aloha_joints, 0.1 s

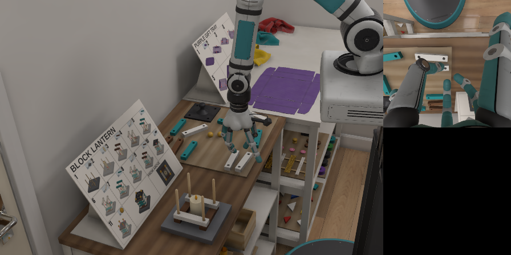R joints -5 42 131 3 7 -23, 415 31 119, 0 1 -100, 91 41 0, 31, tips 0 -23 146, 111 -36 131, 13 19 147, -14 19 147, -113 -37 129. Torso joints 865. Base. Camera 230 1394 1074, 21 -82 -54, -98 -22 -5
[-0.079, 0.737, 2.283, 0.055, 0.118, -0.395, 0.19, 0.000, -0.023, 0.146, 0.111, -0.036, 0.131, 0.013, 0.019, 0.147, -0.014, 0.019, 0.147, -0.113, -0.037, 0.129, 0.865, 0.000, 0.000, 0.000]

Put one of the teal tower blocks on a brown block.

[0.051, 0.778, 2.292, -0.023, 0.074, -0.281, 0.19, 0.000, -0.023, 0.146, 0.114, -0.037, 0.128, 0.013, 0.019, 0.147, -0.014, 0.019, 0.147, -0.113, -0.037, 0.129, 0.865, 0.000, 0.000, 0.000]
